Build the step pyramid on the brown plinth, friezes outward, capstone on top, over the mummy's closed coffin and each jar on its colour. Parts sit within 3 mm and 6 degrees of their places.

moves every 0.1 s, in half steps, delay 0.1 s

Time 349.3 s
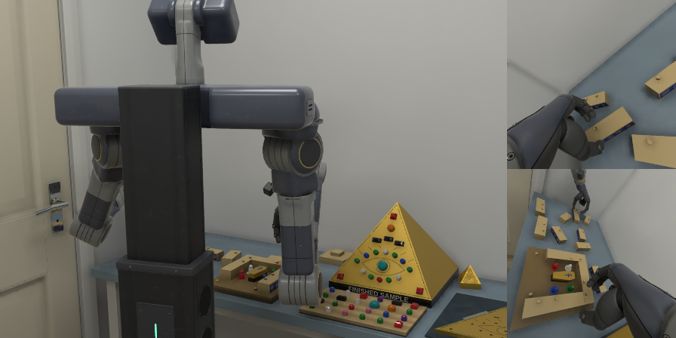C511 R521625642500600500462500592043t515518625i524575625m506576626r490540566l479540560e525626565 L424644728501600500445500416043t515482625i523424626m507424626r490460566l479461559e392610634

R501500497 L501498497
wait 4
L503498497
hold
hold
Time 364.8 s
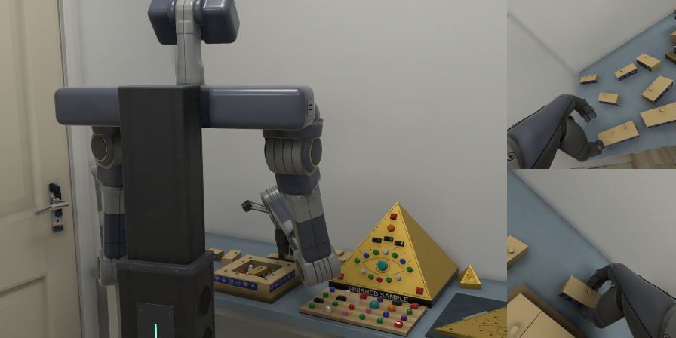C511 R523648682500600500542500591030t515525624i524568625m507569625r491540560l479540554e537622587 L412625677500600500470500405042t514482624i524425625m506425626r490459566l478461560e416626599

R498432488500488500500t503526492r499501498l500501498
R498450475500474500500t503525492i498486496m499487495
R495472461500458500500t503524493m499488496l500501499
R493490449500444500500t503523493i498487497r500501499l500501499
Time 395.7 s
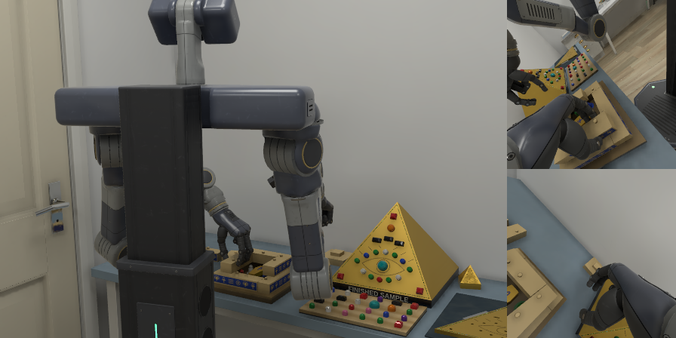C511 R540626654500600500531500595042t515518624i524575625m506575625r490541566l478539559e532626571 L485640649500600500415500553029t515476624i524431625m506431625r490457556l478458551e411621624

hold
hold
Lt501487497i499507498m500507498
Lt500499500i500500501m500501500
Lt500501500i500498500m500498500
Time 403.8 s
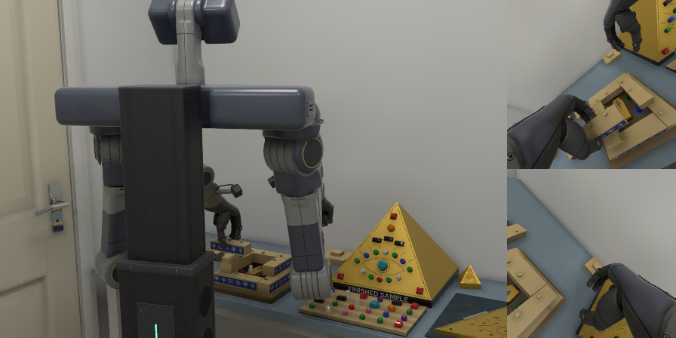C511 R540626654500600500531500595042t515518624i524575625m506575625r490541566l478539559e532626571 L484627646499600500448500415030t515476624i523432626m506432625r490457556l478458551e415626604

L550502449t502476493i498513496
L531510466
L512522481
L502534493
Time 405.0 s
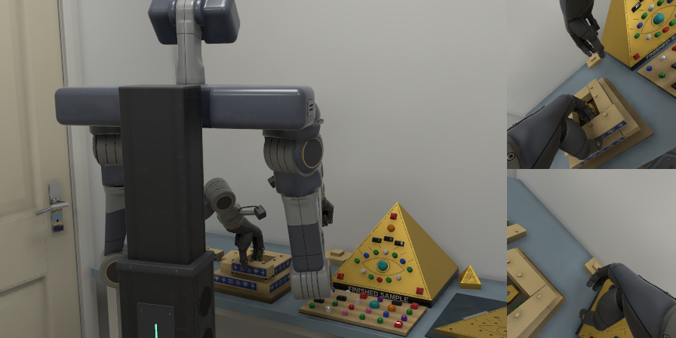C511 R540626654500600500531500595042t515518624i524575625m506575625r490541566l478539559e532626571 L497638635500600500447500415030t515477624i523432625m506432625r490457556l478458551e416626601

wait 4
L499500503
L498500507
L499500509
L498502505
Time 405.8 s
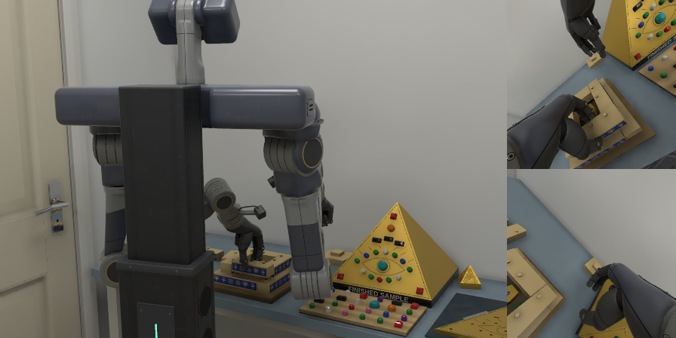C511 R540626654500600500531500595042t515518624i524575625m506575625r490541566l478539559e532626571 L497638636500600500447500415030t515477624i523432625m506432625r490457556l478458551e416626602

L498506501
L499508498502500499500
L499510498
L497508499e503500465
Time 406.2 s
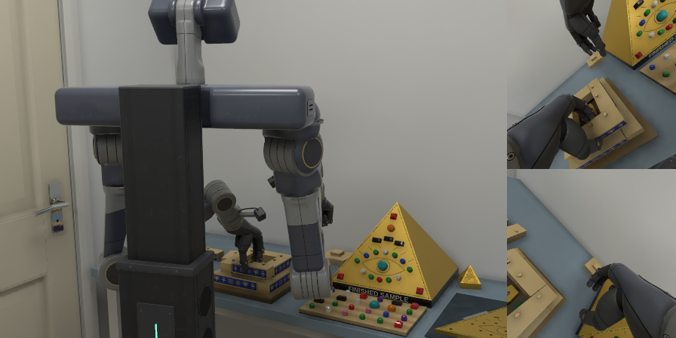C511 R540626654500600500531500595042t515518624i524575625m506575625r490541566l478539559e532626571 L497639637500600501447501415030t515477624i523432625m506432625r490457556l478458551e416626598

L497504499e501500489
Le499500498
hold
L499500498
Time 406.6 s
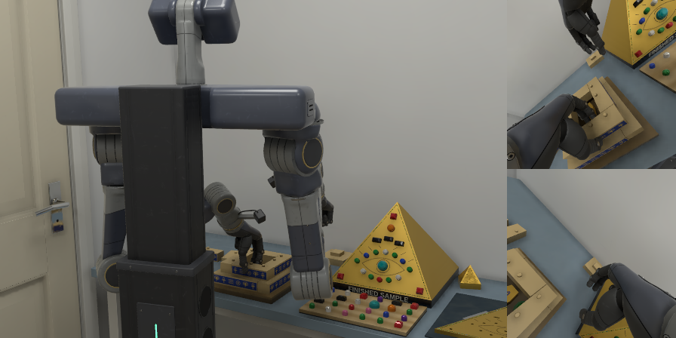C511 R540626654500600500531500595042t515518624i524575625m506575625r490541566l478539559e532626571 L497640637500600501447501415030t515477624i523432625m506432625r490457556l478458551e417626593

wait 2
Lt501487497i499506498m500506498
Lt501500500i500501500m500501500
Lt500502500i500499500m500499500
Lt500502500i500497500m500497500
Lt500503500i500496500m500496500
Lt500505500i500494500m500493500r500501502l500501501
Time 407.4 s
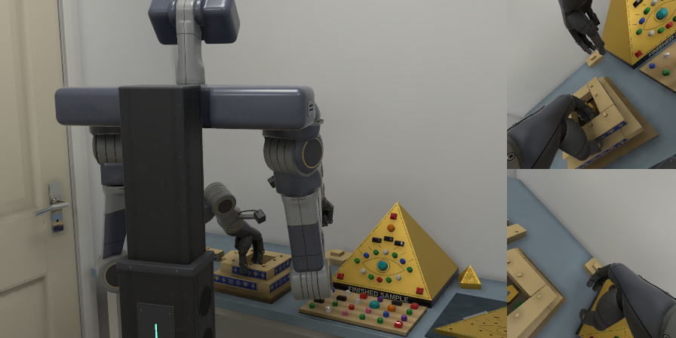C511 R540626654500600500531500595042t515518624i524575625m506575625r490541566l478539559e532626571 L497640637500600501447501415034t515479624i523430625m506430626r490457556l478458551e417626593

Lt500503500m500495500r500503503l500502504
Lr500501505l500501503
Lr500501503l501501505
Lr500500502
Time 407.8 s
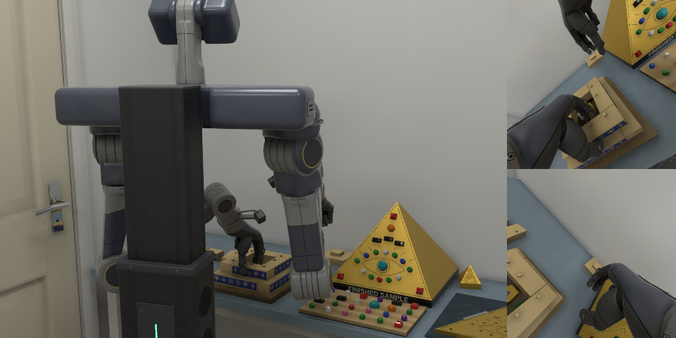C511 R540626654500600500531500595042t515518624i524575625m506575625r490541566l478539559e532626571 L497640637500600501447501415044t515483624i523424625m507424626r490459559l478460554e417626593

L499494498r500500502l501501504
L499484498r500500502l500500502
L497470499r500500502l500500502
L496454501r500500502
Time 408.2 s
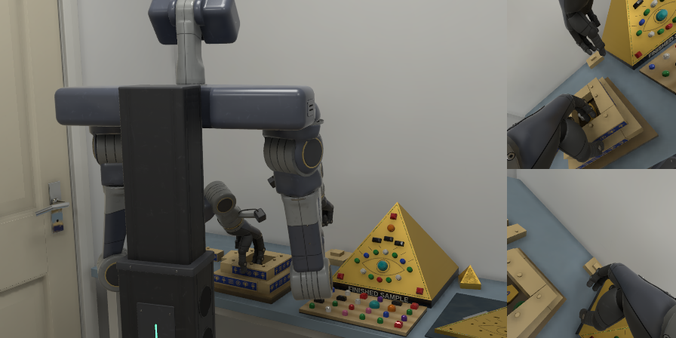C511 R540626654500600500531500595042t515518624i524575625m506575625r490541566l478539559e532626571 L497639636500600501447501415044t515483624i523424625m507424626r490459563l479461559e417626597

L494454508r500500502
L490470520r500500502
L479488543e491498510
L465496571r500501501e481500494
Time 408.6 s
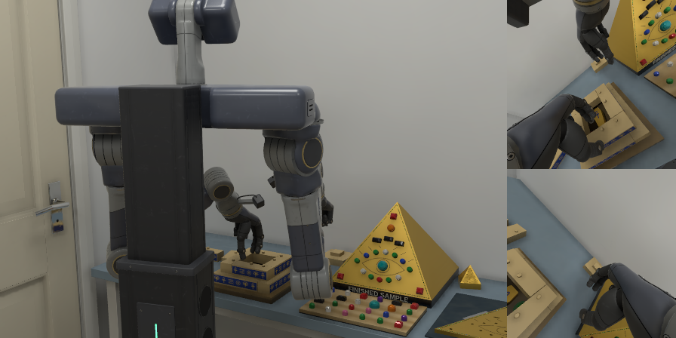C511 R540626655500600500531500595042t515518624i524575625m506575625r490541566l478539559e532626571 L496631639500600501447501415044t515483624i523424625m507424626r490459565l479461560e418625613

L454500594e477498495
L445500612e477496508
L442500621500500500500
L443500623
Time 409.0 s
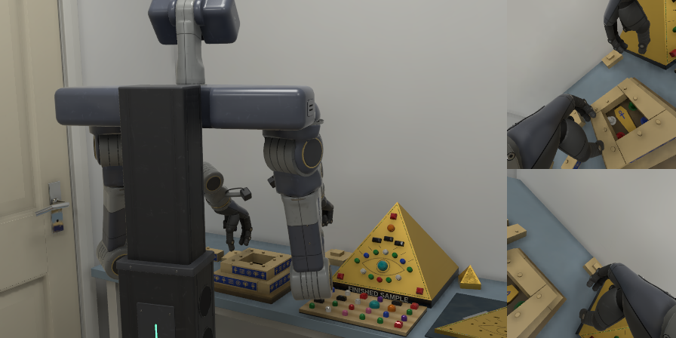C511 R540626654500600500531500595042t515518624i524575625m506575625r490541566l478539559e532626571 L487630659500600501447500415044t515483624i523424625m507424626r490460566l479461560e413624613

L443508623
L443524623
L446538614
L450546602e476482529
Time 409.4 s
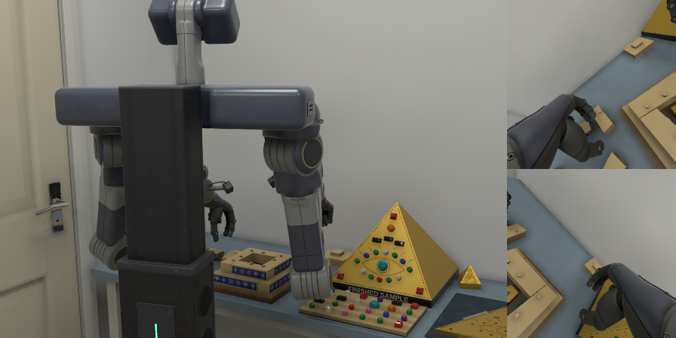C511 R540626654500600500531500595042t515518624i524575625m506575625r490541566l478539559e532626571 L474633686500600500447500415044t515483624i523424625m507424626r490460566l479461560e408621622

L462544581
L476538553
L488528525
L494514508
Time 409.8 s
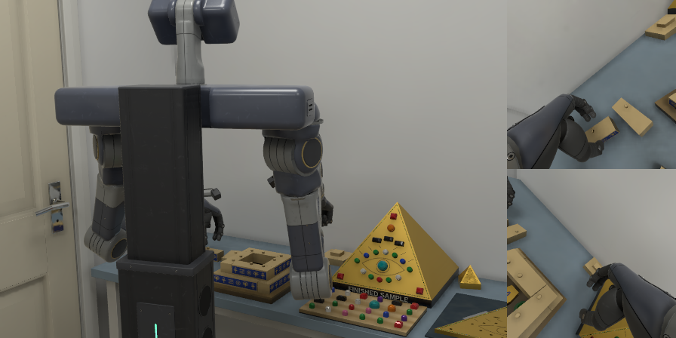C511 R540626655500600500531500595042t515518624i524575625m506575625r490541566l478539559e532626571 L465642705500600500447500415044t515483624i523424625m507424626r490460566l479461560e404618627

L500504500
hold
L501500497
hold
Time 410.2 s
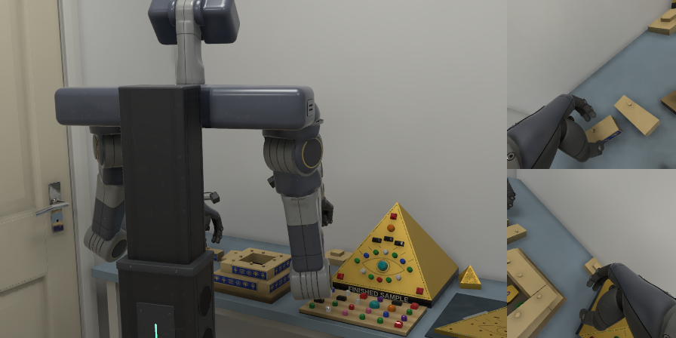C511 R540626654500600500531500595042t515518624i524575625m506575625r490541566l478539559e532626571 L465644706500600500447500415044t515483624i523424625m507424626r490460566l479461560e404618627

hold
L499510496
L499520496
L499526498
L499528498
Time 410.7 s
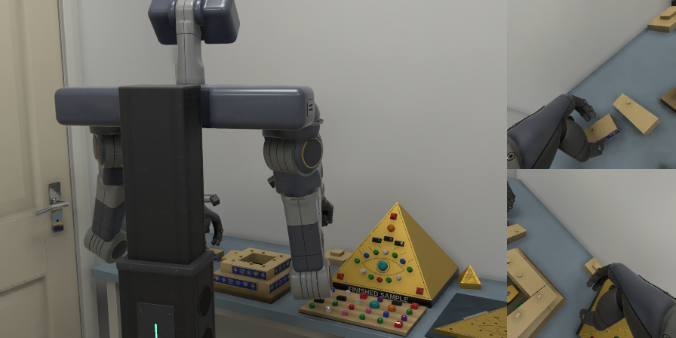C511 R540626654500600500531500595042t515518624i524575625m506575625r490541566l478539559e532626571 L465647706500600500447500415044t515483624i523424625m507424626r490460566l479461560e404619626

L499520498
L501510497
L501504497
hold
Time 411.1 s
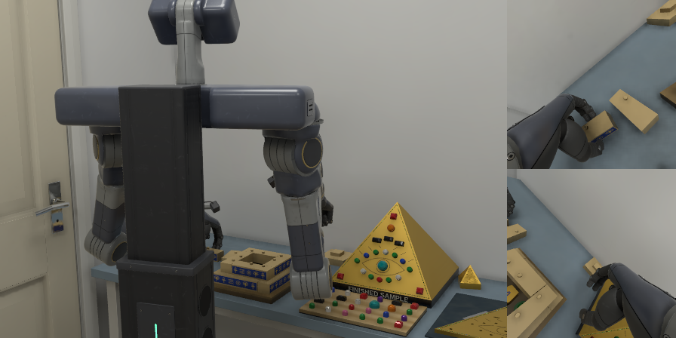C511 R540626654500600500531500595042t515518624i524575625m506575625r490541566l478539559e532626571 L465651706500600500447500415044t515483624i523424625m507424626r490460566l479461560e405620624

L499498498
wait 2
Lt500491500i500505500m500506500
Lt500489500
Lt500495500i500505500m500506500
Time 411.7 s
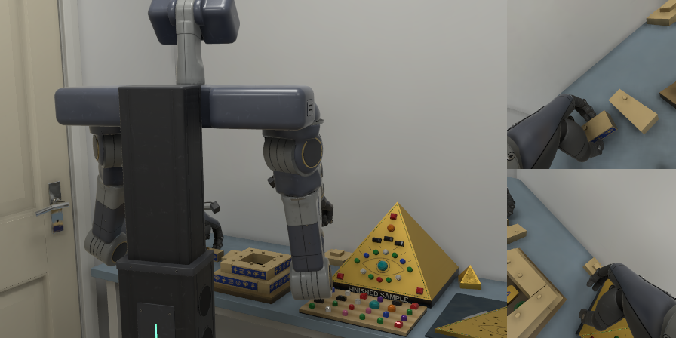C511 R540626654500600500531500595042t515518624i524575625m506575625r490541566l478539559e532626571 L465651706500600500447500415041t515481624i523425625m507425626r490460566l479461560e405620624

Lt500501500i500505500m500501500
Lt501490498i500505499m500506498r500500499l500500499
Lt502476493i499509497m499510496r500500497l501500497
Lt503467488i499513496m499514494
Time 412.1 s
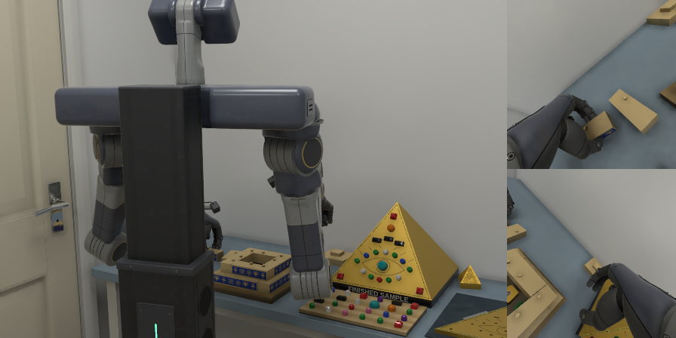C511 R540626654500600500531500595042t515518624i524575625m506575625r490541566l478539559e532626571 L465651706500600500447500415032t515477625i524430626m507430626r490460566l479461560e405620624

Lt503470489r500500497l501499497
L499494498t503470489i498515496m500516494r500500497
L499488498r500500497l500500498
L499468498r500500497l500500498
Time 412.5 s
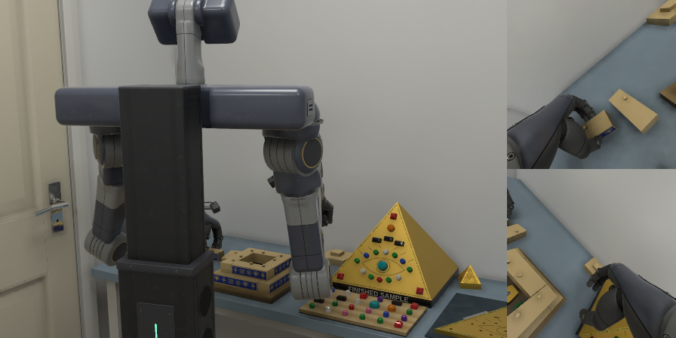C511 R540626654500600500531500595042t515518624i524575625m506575625r490541566l478539559e532626571 L465651706500600500447500415029t515474624i524430625m506430625r490460562l479460556e405620624

L501440497
L503418490r500499497l500499498
L507410478498500501500e490478539
L517420456
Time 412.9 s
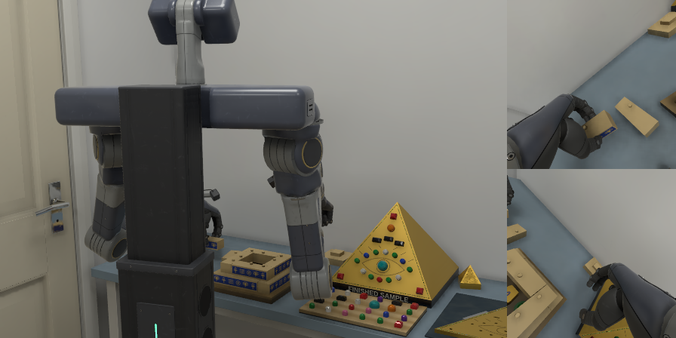C511 R540626654500600500531500595042t515518624i524575625m506575625r490541566l478539559e532626571 L465640705500600501447501415029t515474624i523430625m507430625r490460559l479460553e404618628

L529444431r499499499l500499498
L540470406
L546488387
L551496377500500500500r500498499
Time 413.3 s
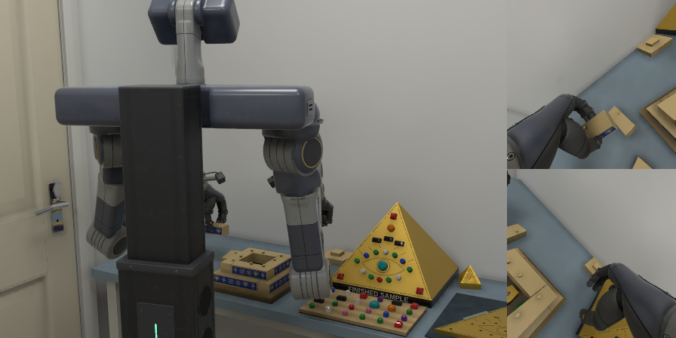C511 R540626654500600500531500595042t515518624i524575625m506575625r490541566l478539559e532626571 L471627692500600500447500415029t515474624i523430625m507430625r490459557l478458551e405618629

L550498375e524522454
L551500377e523516462
L550500379e526514470
L543500392e525510481
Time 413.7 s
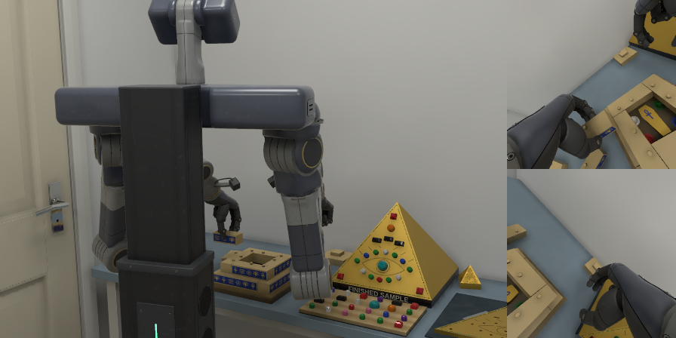C511 R540625654500600500531500595042t515518624i524575625m506575625r490541566l478539559e532626571 L482626665500600501447500415029t515474624i523430625m507430625r490457556l478458551e411623618

L535502412e519504494
L525506437e512502492
L514516461e504506480
L506518481e499506473
